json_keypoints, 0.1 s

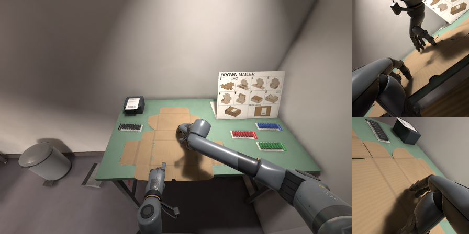R 596 -50 21, 2 1 -100, 91 42 2, 95, tips 20 -8 122, 29 106 123, 6 100 126, -18 107 121. L 394 65 -6, 47 0 -88, -88 1 -47, 35, tips 18 -11 113, 27 -82 114, 6 -44 75, -13 -40 67. Base. Head -1 45. Camera 133 0 653, 71 -1 -70, -1 -100 0
{"right": {"points": [594.2, -50.6, 141.0, 544.3, -74.2, 20.0, 648.2, -25.6, 22.0], "thumb": [19.9, -8.0, 122.2], "index": [29.1, 106.0, 123.5], "middle": [5.6, 100.2, 126.1], "ring": [-18.0, 106.8, 121.1]}, "left": {"points": [338.0, 65.5, 100.5, 369.7, 65.5, -18.5, 418.5, 65.0, 7.3], "thumb": [17.5, -11.2, 112.8], "index": [27.0, -81.9, 114.3], "middle": [5.6, -43.9, 75.1], "ring": [-13.1, -40.4, 66.7]}, "base": [0.0, 0.0, 0.000], "head": [-0.011, 0.780]}

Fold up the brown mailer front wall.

{"right": {"points": [601.6, -51.1, 137.0, 550.9, -74.6, 16.0, 656.4, -26.4, 18.1], "thumb": [16.8, -11.3, 122.3], "index": [29.1, 105.9, 123.5], "middle": [5.6, 105.4, 125.1]}, "left": {"points": [354.3, 65.2, 99.9, 386.0, 65.2, -19.1, 434.9, 64.7, 6.8], "thumb": [17.6, -11.0, 112.8], "index": [27.5, -82.0, 114.3], "middle": [5.6, -43.9, 75.2], "ring": [-13.2, -40.4, 67.1]}}
